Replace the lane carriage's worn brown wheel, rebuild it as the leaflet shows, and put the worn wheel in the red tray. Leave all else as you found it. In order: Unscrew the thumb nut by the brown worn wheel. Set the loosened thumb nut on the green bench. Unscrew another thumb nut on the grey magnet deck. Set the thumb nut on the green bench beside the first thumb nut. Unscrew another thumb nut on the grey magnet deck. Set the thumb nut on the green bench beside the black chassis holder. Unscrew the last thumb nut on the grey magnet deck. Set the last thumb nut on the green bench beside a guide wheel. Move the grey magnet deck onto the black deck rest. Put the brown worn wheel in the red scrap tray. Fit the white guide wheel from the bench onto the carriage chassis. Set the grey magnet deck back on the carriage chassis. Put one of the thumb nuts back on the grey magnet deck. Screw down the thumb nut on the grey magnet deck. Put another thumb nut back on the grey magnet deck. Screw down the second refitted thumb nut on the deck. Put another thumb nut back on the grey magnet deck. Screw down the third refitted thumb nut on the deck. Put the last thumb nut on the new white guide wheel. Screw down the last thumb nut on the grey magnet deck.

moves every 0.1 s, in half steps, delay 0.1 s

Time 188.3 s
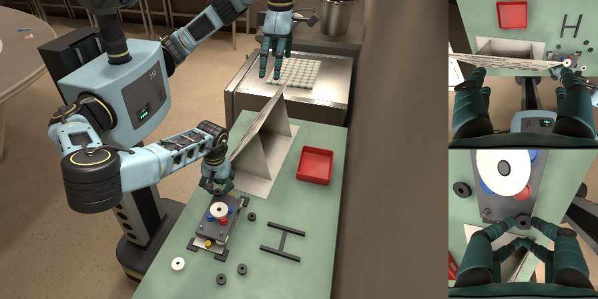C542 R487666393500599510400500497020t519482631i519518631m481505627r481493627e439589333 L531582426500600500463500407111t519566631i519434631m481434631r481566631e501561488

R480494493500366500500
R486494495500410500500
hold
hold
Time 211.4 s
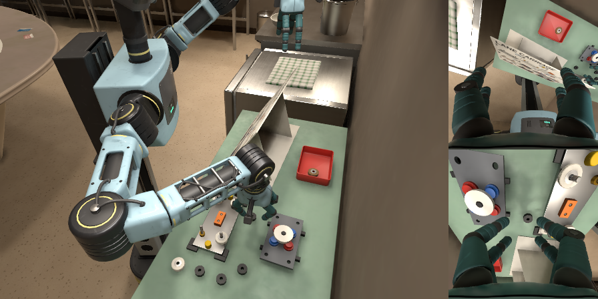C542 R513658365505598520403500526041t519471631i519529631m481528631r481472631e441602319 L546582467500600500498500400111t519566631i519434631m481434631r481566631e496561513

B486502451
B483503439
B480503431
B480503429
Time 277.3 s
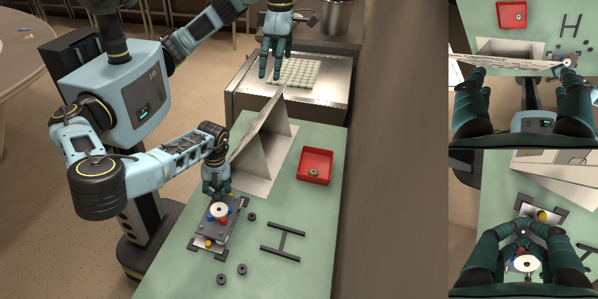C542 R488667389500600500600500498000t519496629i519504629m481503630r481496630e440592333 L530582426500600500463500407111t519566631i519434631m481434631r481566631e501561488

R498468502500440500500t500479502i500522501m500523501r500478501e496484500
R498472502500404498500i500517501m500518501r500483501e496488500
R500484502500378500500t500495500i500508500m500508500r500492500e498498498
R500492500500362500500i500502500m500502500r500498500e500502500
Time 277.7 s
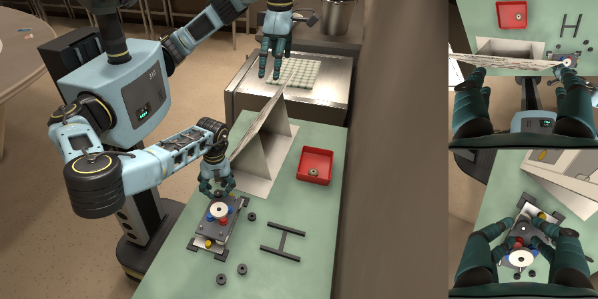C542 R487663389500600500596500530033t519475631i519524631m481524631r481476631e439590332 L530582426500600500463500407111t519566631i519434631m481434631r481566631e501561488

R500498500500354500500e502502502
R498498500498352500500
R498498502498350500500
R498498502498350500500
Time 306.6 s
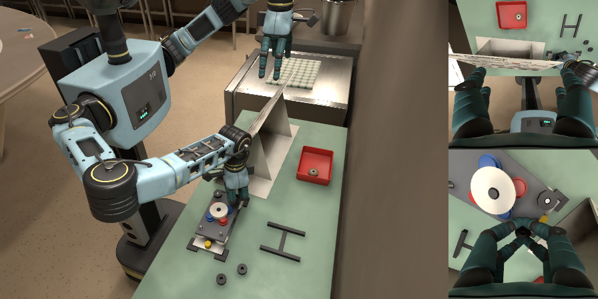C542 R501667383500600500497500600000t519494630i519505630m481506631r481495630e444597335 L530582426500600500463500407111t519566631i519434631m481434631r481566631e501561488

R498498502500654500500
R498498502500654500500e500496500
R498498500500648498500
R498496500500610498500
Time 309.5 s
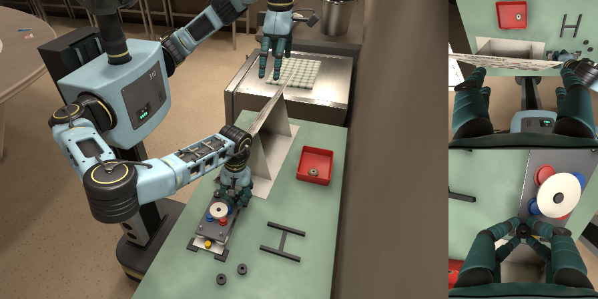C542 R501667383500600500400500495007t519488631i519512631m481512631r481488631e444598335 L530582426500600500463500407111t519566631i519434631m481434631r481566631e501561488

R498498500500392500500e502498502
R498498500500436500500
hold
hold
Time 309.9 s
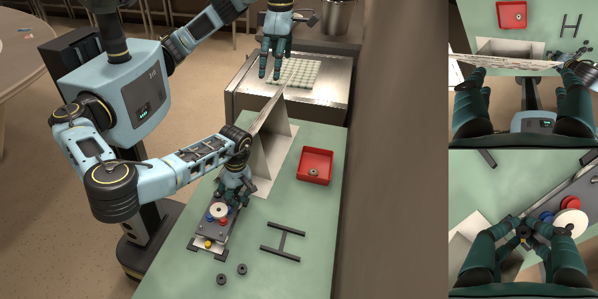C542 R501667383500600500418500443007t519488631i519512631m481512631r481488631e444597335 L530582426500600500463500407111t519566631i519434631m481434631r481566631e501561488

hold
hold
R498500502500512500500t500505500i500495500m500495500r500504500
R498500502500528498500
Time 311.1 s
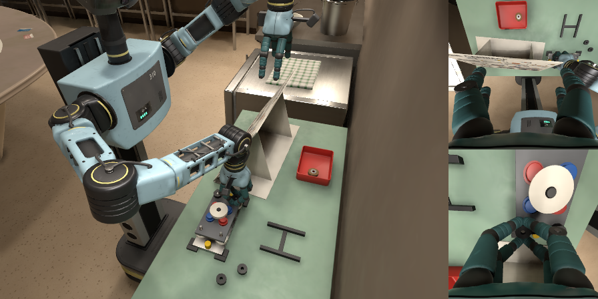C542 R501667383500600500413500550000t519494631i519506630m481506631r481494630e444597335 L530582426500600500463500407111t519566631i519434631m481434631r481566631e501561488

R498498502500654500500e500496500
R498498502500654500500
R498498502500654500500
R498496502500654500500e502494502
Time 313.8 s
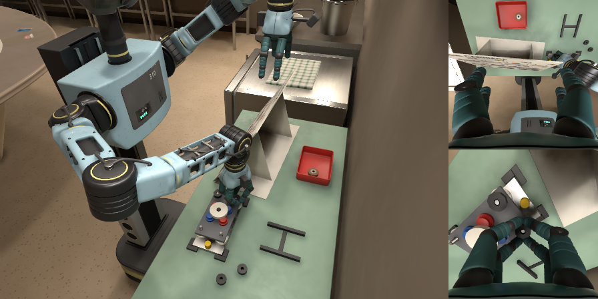C542 R501666383500600500576500565004t519490631i519510630m481510630r481490631e444597335 L530582426500600500463500407111t519566631i519434631m481434631r481566631e501561488

R498498500500356500500
R498500500500350500500
R498500502500348500500e500500500
R498500502500348500500
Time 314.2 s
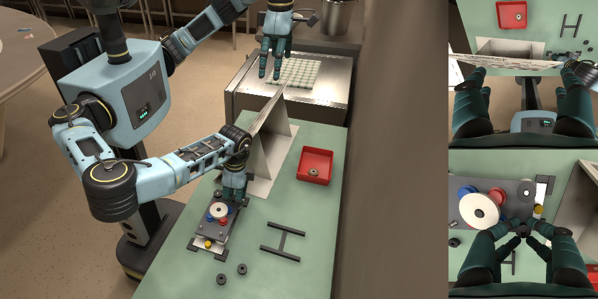C542 R501666383500600500509500600008t519488631i519512631m481512631r481488631e444597335 L530582426500600500463500407111t519566631i519434631m481434631r481566631e501561488

R498498502500348500500
R498498502498348500500
R498498502500348498500e502498502
R498500502500348498500
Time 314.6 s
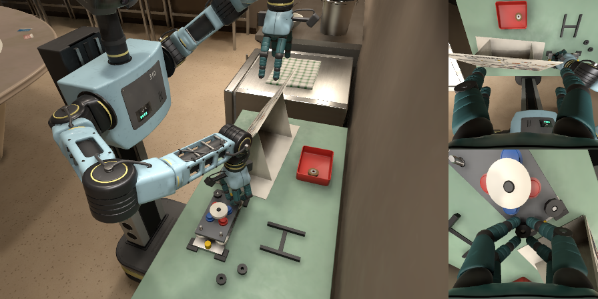C542 R501666383500600500434500576008t519488631i519512631m481512631r481488631e444598335 L530582426500600500463500407111t519566631i519434631m481434631r481566631e501561488

R498498502500348500500
R498498500498348500500
R498498500498348500500e504504502
R498500502500348500500
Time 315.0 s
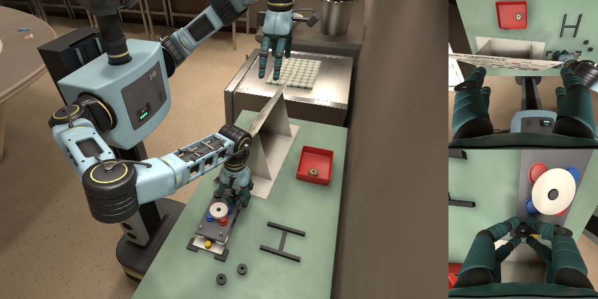C542 R501666383500600500400500505008t519488631i519512631m481512631r481488631e444598335 L530582426500600500463500407111t519566631i519434631m481434631r481566631e501561488

R498500502500354500500
R500500502500392500500
R500498500500436498500e502498502
hold
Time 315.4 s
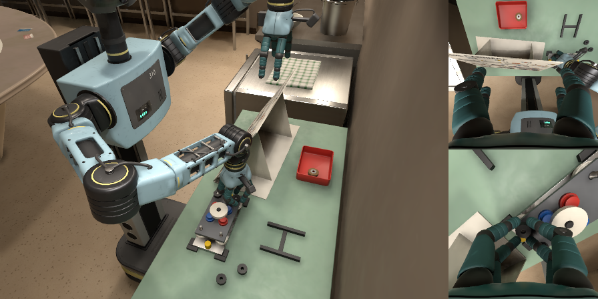C542 R501666383500600500417500445008t519488631i519512631m481512631r481488631e444598335 L530582426500600500463500407111t519566631i519434631m481434631r481566631e501561488

hold
hold
hold
R498500502500512500500t500504500i500496500m500496500r500504500
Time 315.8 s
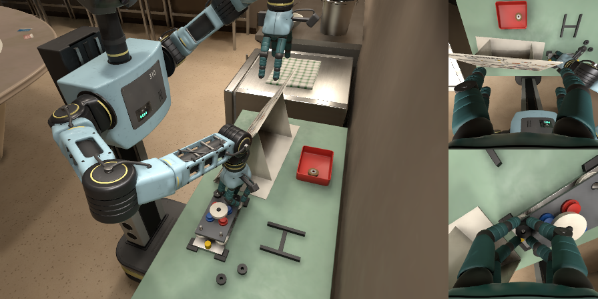C542 R501666383500600500419500441008t519488631i519512631m481512631r481488631e443598335 L530582426500600500463500407111t519566631i519434631m481434631r481566631e501561488

R498500502500528500500
R498500502500566500500t500504500r500504500
R498498502500604500500t500505500i500496500m500496500r500505500e502496502
R498498502500632500500i500496500m500496500
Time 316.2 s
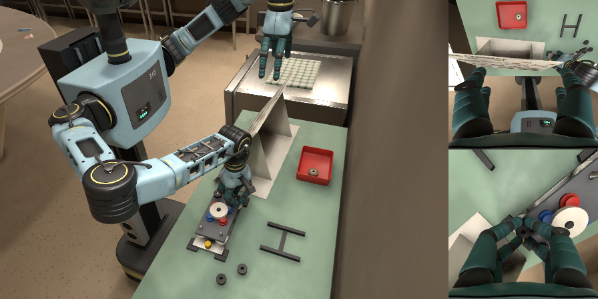C542 R501666383500600500406500465000t519493631i519508631m481509631r481493631e443598335 L530582426500600500463500407111t519566631i519434631m481434631r481566631e501561488

R498498502500646500500t499500500m500496500
R498500502500650500500t500503498i500497498m500496498r500504498
R498500502500654500500t500508496i500490495m500489494r500511494e500498500
R498500502500654500500t500513494i500484491m500483490r500517490
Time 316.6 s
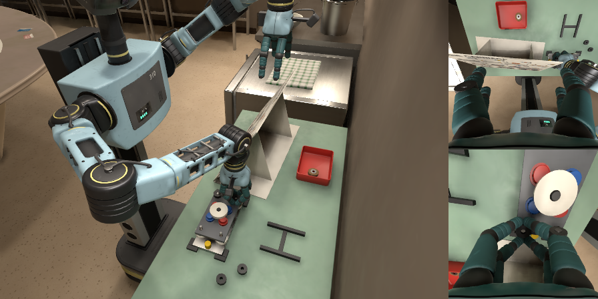C542 R501666383500600500409500541000t519493631i519507630m481507631r481494631e444598335 L530582426500600500463500407111t519566631i519434631m481434631r481566631e501561488

R498498502500654500500t500513494i500483491m500482490r500518490
R498498502500654500500e500496500
R498498502500654500500
R498498502500654500500
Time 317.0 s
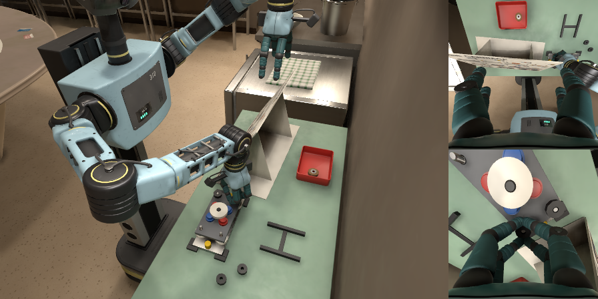C542 R501667383500600500467501594000t519495630i519506630m481506630r481495630e444597335 L530582426500600500463500407111t519566631i519434631m481434631r481566631e501561488

R498498502502654500500e500496500
R498498502502654500500
R498498500500654500500
R498498502500654500500e502494502
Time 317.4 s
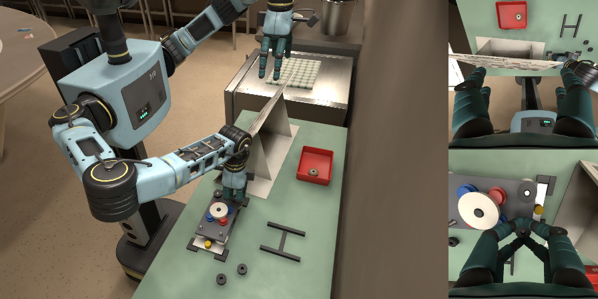C542 R501667383500600500546500589000t519495630i519506630m481506630r481496630e444597335 L530582426500600500463500407111t519566631i519434631m481434631r481566631e501561488

R498498502500648500500
R498498502500610498500
hold
R498498502500528500500
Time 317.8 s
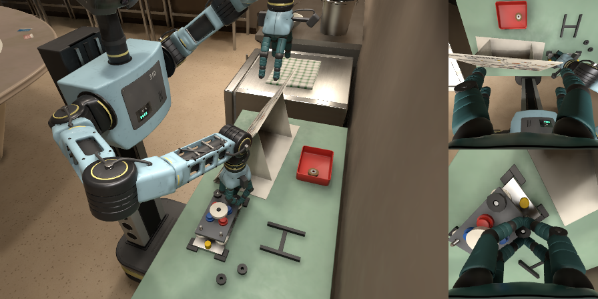C542 R501667383500600500590500543000t519495630i519506630m481506630r481496630e444596335 L530582426500600500463500407111t519566631i519434631m481434631r481566631e501561488

Rt499510495i500486493m500485493r500514493
Rt499508496i500489494m500488494r500511494
hold
R498498502500498500500i500489494m500488494
R498498502500484500500t500505497i500493496m500492496r500507496
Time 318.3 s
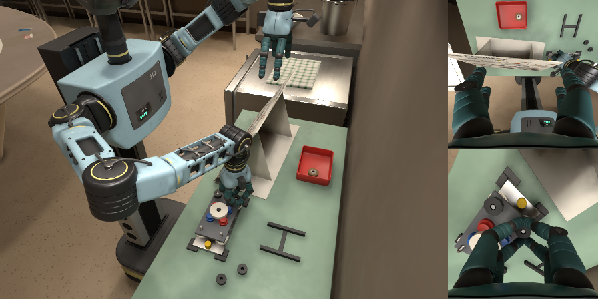C542 R501667383500600500592500540000t519495630i519506630m481507630r481495630e444596335 L530582426500600500463500407111t519566631i519434631m481434631r481566631e501561488

R498498502500464500500t500498499i500500499m500499499r500499499
R498498502500428500500t500494501i500505501m500505501r500493501
R498498502500394500500t500494501i500506501
R498498502500368498500m500505501r500495501e500500500
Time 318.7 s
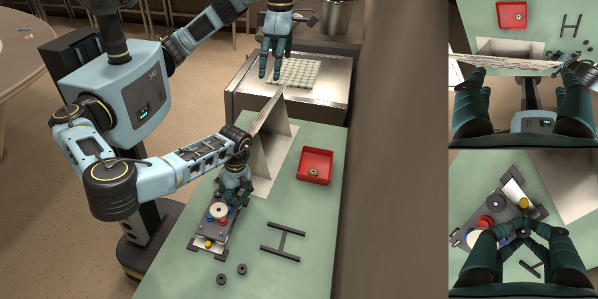C542 R501667383500600500581500559001t519491630i519508630m481508631r481492630e444597335 L530582426500600500463500407111t519566631i519434631m481434631r481566631e501561488

R498498500500356498500i500503501
R498500500500350500500
R498498500498348500500
R498500502498348500500e502498502
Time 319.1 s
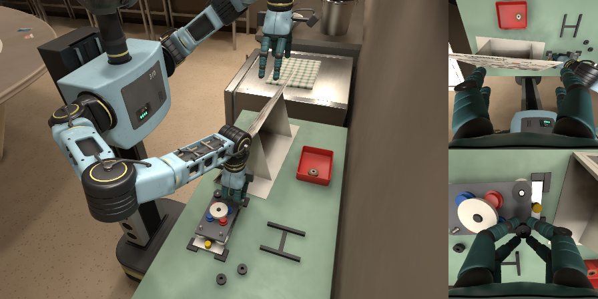C542 R501666383500600500519500598008t519488631i519512631m481512631r481488631e443597335 L530582426500600500463500407111t519566631i519434631m481434631r481566631e501561488

R498500502500348500500
R498500502500348500500
R500498502500348500500
R500498502500348500500e504502502
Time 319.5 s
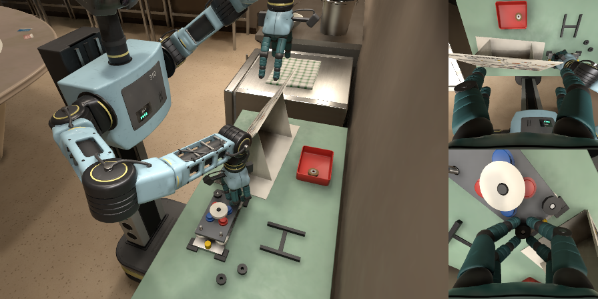C542 R501667383500600500442500582008t519488631i519512631m481512631r481488631e443598335 L530582426500600500463500407111t519566631i519434631m481434631r481566631e500562487

R500498502500348500500
R498498502500348500500
R498500502500348498500e500500500
R498500500500346498500
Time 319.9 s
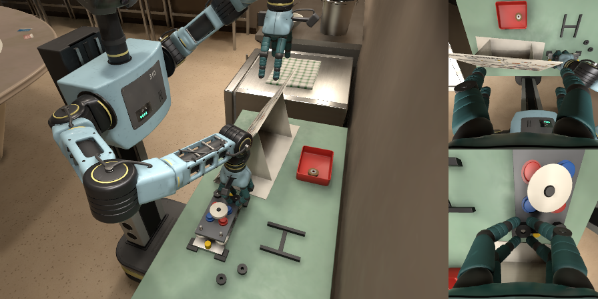C542 R501667383499600500401499515008t519488631i519512631m481512631r481488631e444598335 L530582426500600500463500407111t519566631i519434631m481434631r481566631e501561488

R498498500500354498500
R498498500498392500500
R498498502498436500500
hold
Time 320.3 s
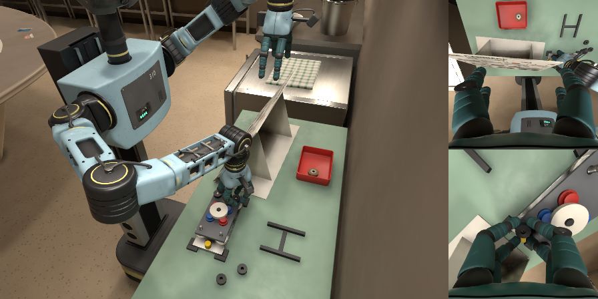C542 R501667383500600500415500447008t519488631i519512631m481512631r481488631e444598335 L530582426500600500463500407111t519566631i519434631m481434631r481566631e501561488

hold
hold
hold
R498498500502512500500t500505500i500495500m500494500r500505500
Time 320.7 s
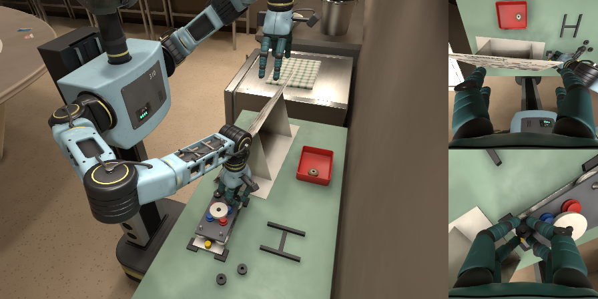C542 R501666383500600499419500441008t519488631i519512631m481512631r481488631e444598335 L530582426500600500463500407111t519566631i519434631m481434631r481566631e501561488

R498498500502530500500
R498500500500568498500t500505500i500495500r500505500e502496502
R498500502500604500500t500505500i500495500m500495500r500505500
R498500502500632500500t500504498i500494497m500493497r500506497
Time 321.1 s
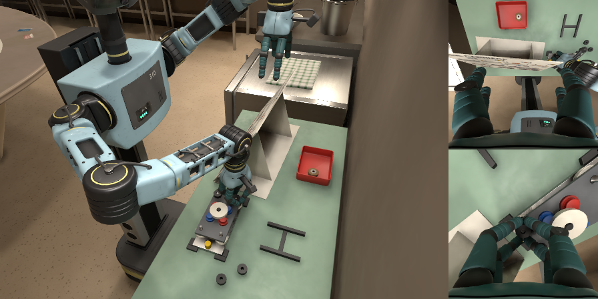C542 R501667383500600500409500458000t519493631i519508631m481508632r481492631e443598335 L530582426500600500463500407111t519566631i519434631m481434631r481566631e501561488

R498500502500646500500t500509496i500488494m500486493r500512494e500496500
R498500502500650500500t500513493i500481490m500480489r500518490
R498498502500652500500i500482490m500481489r500518490
R498498502500654500500e500498500
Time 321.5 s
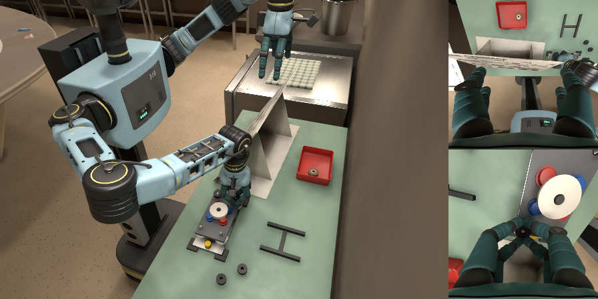C542 R501667383500600500405500531000t519494631i519505630m481506631r481495630e444598335 L530582426500600500463500407111t519566631i519434631m481434631r481566631e501561488

R498498500500654500500
R498498500500654500500
R498498502500654500500e500496500
R498498502500654500500
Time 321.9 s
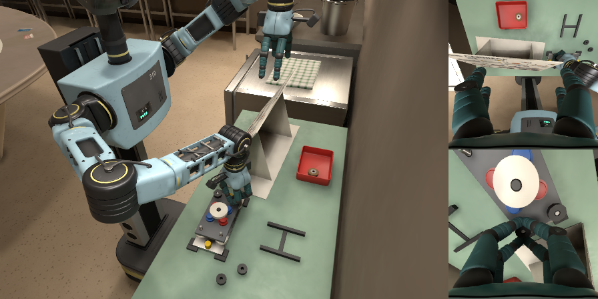C542 R501667383500600500457500590000t519494631i519505630m481506631r481495630e444598335 L530582426500600500463500407111t519566631i519434631m481434631r481566631e501561488

R498498502500654500500
R498498500502656500500e502496502
R498498500502656500500
R498498500502654500500
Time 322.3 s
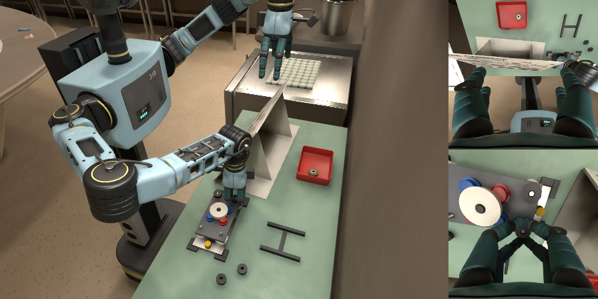C542 R501667383500600500537500593000t519494631i519505630m481506631r481495630e444597335 L530582426500600500463500407111t519566631i519434631m481434631r481566631e501561488

R498498502500646500500
R498498502500608500500e500496500
R498498502500566500500
hold
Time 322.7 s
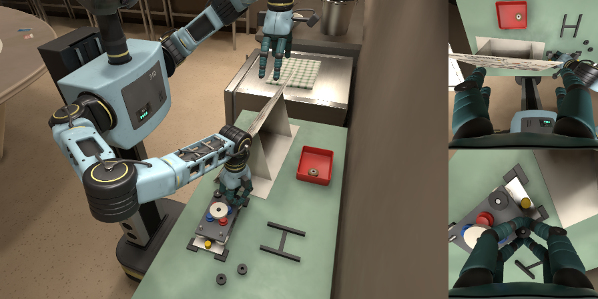C542 R501667383500600500589500546000t519494631i519505630m481506631r481495630e444597335 L530582426500600500463500407111t519566631i519434631m481434631r481566631e501561488

Rt499510495i500485492m500484491r500515492
Rt499508496i500488494m500487493r500512494
hold
R498498502500496500500t500506497i500491496m500490495r500509496
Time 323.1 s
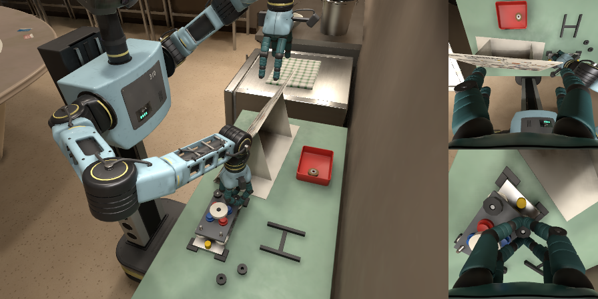C542 R501667383500600500592500539000t519494631i519505630m481506631r481495630e444596335 L530582426500600500463500407111t519566631i519434631m481434631r481566631e501561488

R498498502500484500500t500502499i500498499m500497498r500502499
R498498502500464500500t500494500i500506500m500506500r500493500
R498498502500428500500i500506500r500494500
R498498502500394500500
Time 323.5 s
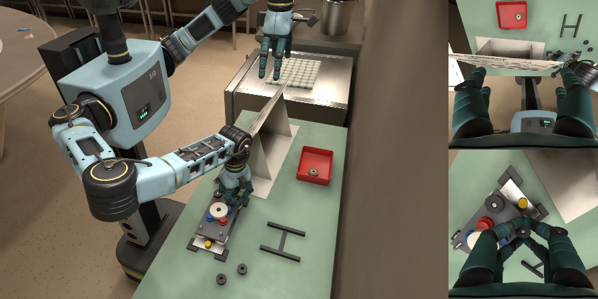C542 R501667383500600500585500553003t519490631i519509630m481509631r481491630e444597335 L530582426500600500463500407111t519566631i519434631m481434631r481566631e501561488

R498500500500368500500r500497501e500498500
R498500500500354498500
R498500500500350498500
R498498502498348498500
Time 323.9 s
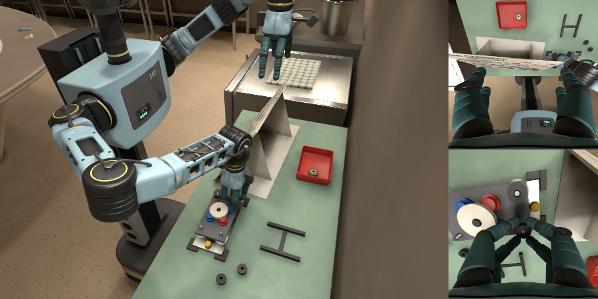C542 R501667383500600501529499596007t519488631i519512631m481512631r481488631e443597335 L530582426500600500463500407111t519566631i519434631m481434631r481566631e501561488

R498498502498348500500e506502504
R498498502498348500500
R498500502498348500500
R498500502500348500500
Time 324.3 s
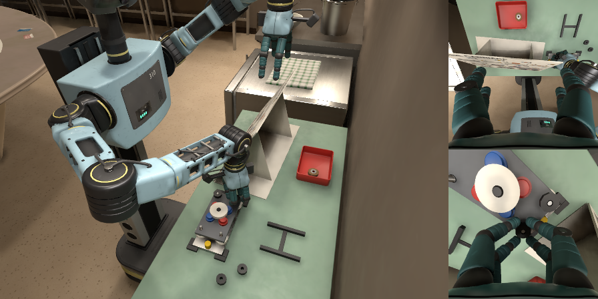C542 R501667383500600500451500587008t519488631i519512631m481512631r481488631e444597335 L530582426500600500463500407111t519566631i519434631m481434631r481566631e501561488

R498500500500348500500e502500502
R500498500500348500500
R500498500500348498500
R498498502500348498500
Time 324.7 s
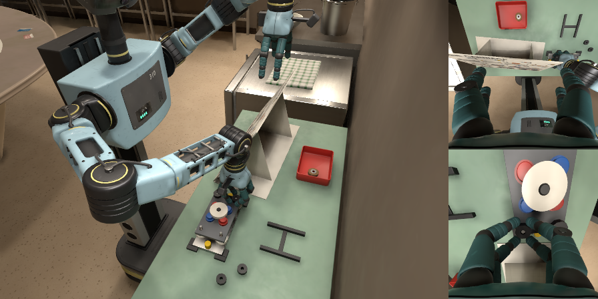C542 R501667383500600500403500525008t519488631i519512631m481512631r481488631e444598335 L530582426500600500463500407111t519566631i519434631m481434631r481566631e501561488

R498500502500348498500e500498500
R498498502498354500500
R498498502498392500500
R498498502500436500500
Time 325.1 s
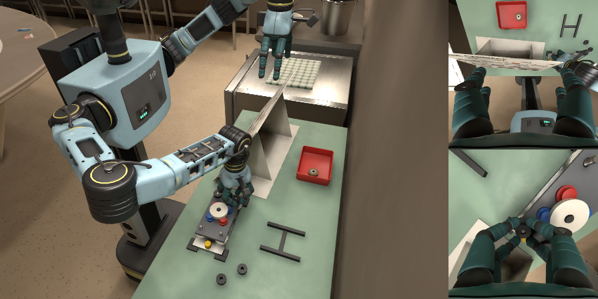C542 R501667383500600500412500452008t519488631i519512631m481512631r481488631e444598335 L530582426500600500463500407111t519566631i519434631m481434631r481566631e501561488

R498500502500472500500
hold
hold
hold
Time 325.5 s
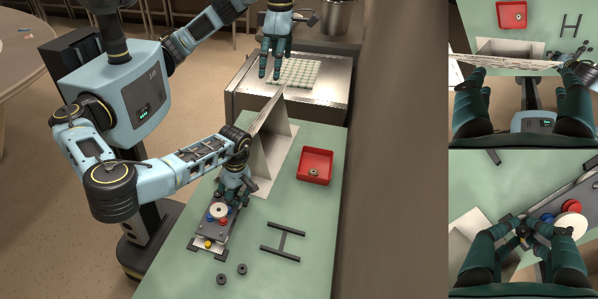C542 R501667383500600500419500441008t519488631i519512631m481512631r481488631e444598335 L530582426500600500463500407111t519566631i519434631m481434631r481566631e501561488

R498498500500512500500t500504500i500496500m500495500r500505500
R498498500500528500500
R498498500500566500500t500504500r500505500
R498498502500604500500t500504500i500496500m500495500r500505500
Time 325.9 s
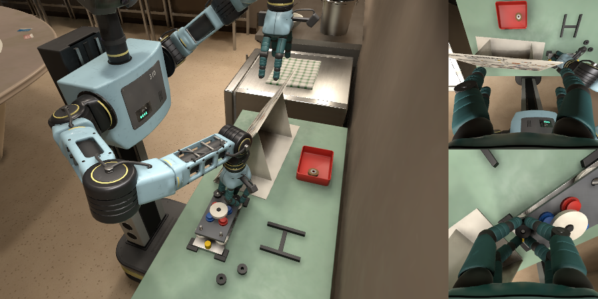C542 R501667383500600500412500452001t519492631i519509631m481508631r481492631e444598335 L530582426500600500463500407111t519566631i519434631m481434631r481566631e501561488

R500498502500632500500t500504500i500496500e500498500
R498498502500646500500t500501500i500500501m500499499r500501499
R498500502500652500500t500504498i500494497m500492496r500508496
R498500502500654500500t500509495i500486493m500485492r500515492e500496500
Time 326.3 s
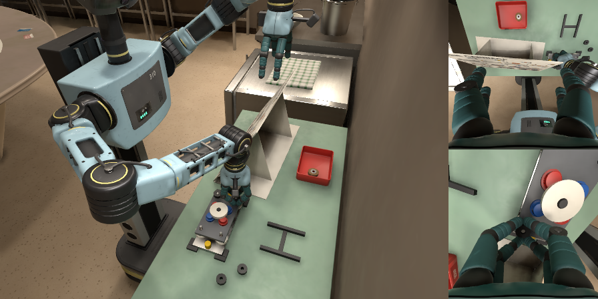C542 R501667383500600500402500521000t519492631i519507631m481507631r481494631e443598335 L530582426500600500463500407111t519566631i519434631m481434631r481566631e501561488

R498500502500654500500t500512493i500482489m500481489r500519489
R498498502500654500500i500484491
R498498502500654500500t500511494i500484491m500481490r500518490e500496500
R498498500500654500500r500518490
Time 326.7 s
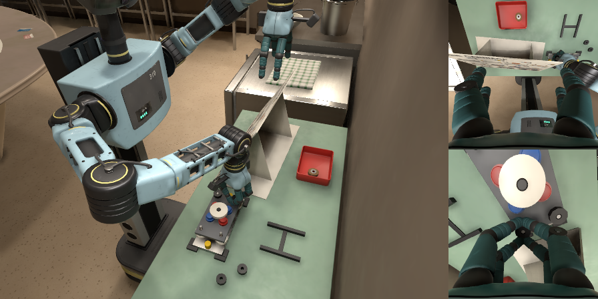C542 R501667383500600500449500586000t519494630i519505630m481506630r481495630e443598335 L530582426500600500463500407111t519566631i519434631m481434631r481566631e501561488

R498498500500654500500
R498498500500654500500e502494502
R498498502500654500500
R498498502500654500500
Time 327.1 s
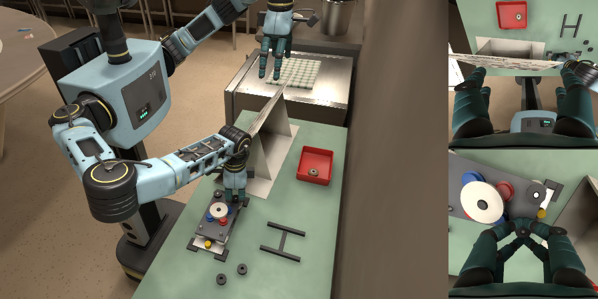C542 R501667383500600500527500596000t519494630i519505630m481506631r481495630e444597335 L530582426500600500463500407111t519566631i519434631m481434631r481566631e501561488

R498496502502654500500
R498498500502648500500e500500500
R498498500502610500500
R498498502500566500500
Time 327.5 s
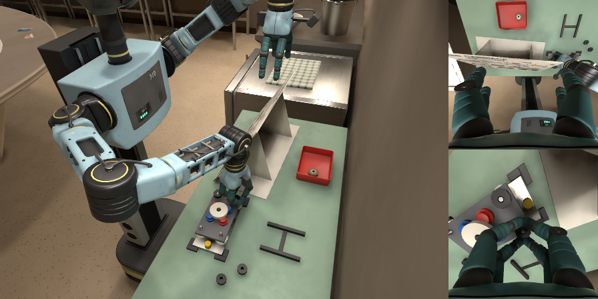C542 R501667383500600500586500550000t519494630i519505630m481506631r481495630e444597335 L530582426500600500463500407111t519566631i519434631m481434631r481566631e501561488

hold
Rt500509496i500487493m500484492r500515492
Rt500508497i500490495m500487494r500513494
hold
